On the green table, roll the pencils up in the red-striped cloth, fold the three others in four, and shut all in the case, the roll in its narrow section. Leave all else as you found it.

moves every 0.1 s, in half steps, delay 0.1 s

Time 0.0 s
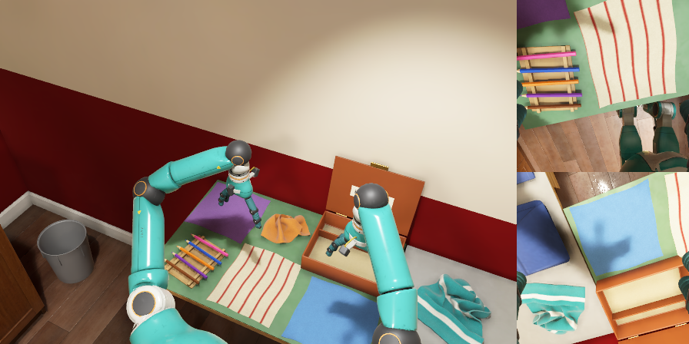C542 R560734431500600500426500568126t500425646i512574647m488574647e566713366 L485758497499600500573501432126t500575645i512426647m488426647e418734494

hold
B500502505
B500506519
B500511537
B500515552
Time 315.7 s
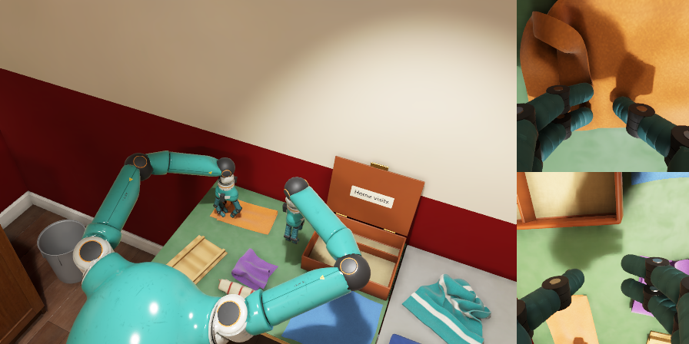C542 R530788504507599515454517413030t500476646i512523646m488523647e557739428 L469826559500600500592500460015t500517645i512484646m488484647e400748538

L500506500
L500506500
L500506500
L500508500
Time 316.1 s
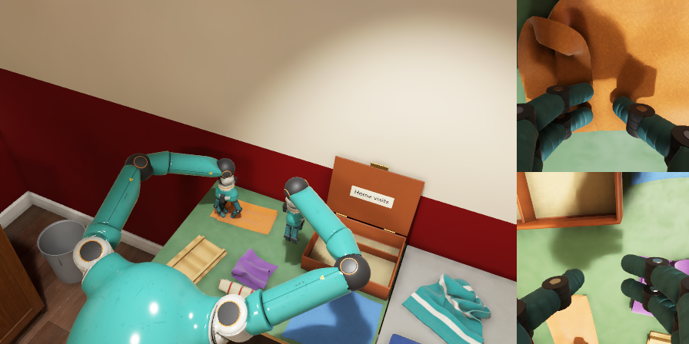C542 R530788504507599515454517413030t500476646i512523646m488523647e557739428 L469827559500600500592500460015t500517645i512484646m488484646e400748538

L500508500
L500508500
Li500500501
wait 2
L498508500t500509500i500489500m500489501
L496506501t500517500i500478500m500478501
L493506503t500524500i500467499m500465500
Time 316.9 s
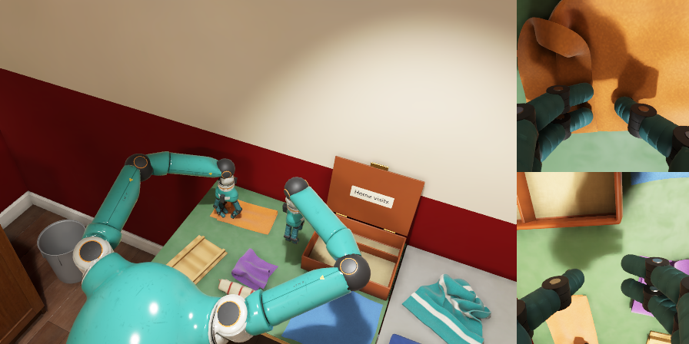C542 R530788504507599515454517413030t500476646i512523646m488523647e557739428 L469827559500600500592500460027t500524645i512479646m488480646e400748538

L493506504t500522500i500464498m500462498
L491508504t500514500i500470497m500467497
L491508504500498500500t500506500i500480497m500477497
L493506504i500490498
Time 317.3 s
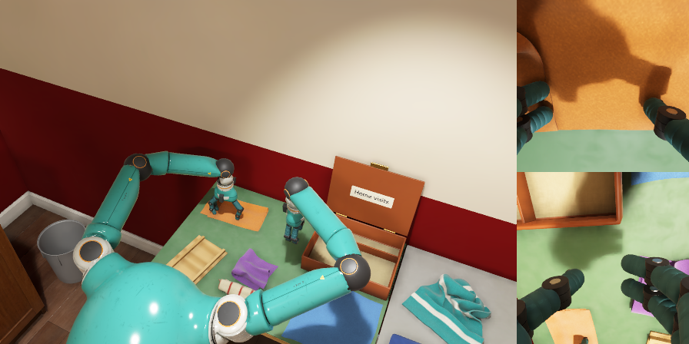C542 R530788504507599515454517413030t500476646i512523646m488523647e557739428 L468828560500600500592500460084t500544646i512443644m488444644e399748538

L493504503t500495500i500505502m500506502
L493504503t500488499i500517503m500518503
L493506503t500482497i500523502m500525502
L493508503t500483497i500521501m500523501
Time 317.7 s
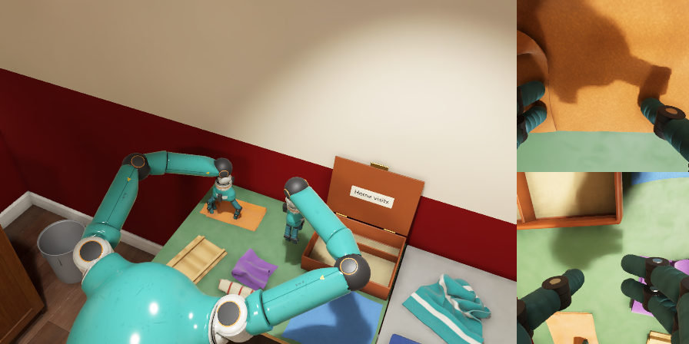C542 R530788504507599515454517413030t500476646i512523646m488523647e557739428 L466827561500600501592500461066t500535645i512451646m488451646e397748539

L494508501t500490498
L496508501t500492500i500512500m500514500
L496506501t500519502i500495500m500494501
L496506501i500491501m500490502
